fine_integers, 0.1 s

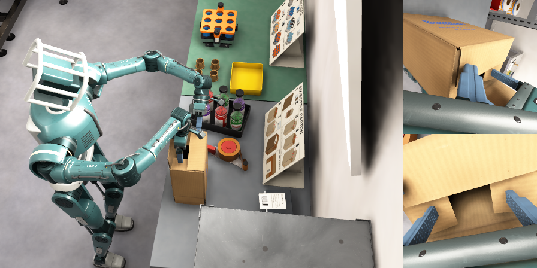R 499 -10 1147, -2 -1 -100, -2 -100 1, 110. L 556 73 1161, -2 -74 -67, -3 -67 74, 0. Base. Camera 720 -1047 2703, -8 58 -81, 99 11 -2
49894,-1014,114696,31281,-290,-243,10999,55561,7294,116050,23044,-427,-74,0,0,0,0

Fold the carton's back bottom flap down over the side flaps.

49789,-1049,118896,31309,119,-111,11000,55531,7038,115553,23081,-427,-168,108,3,-15,-2
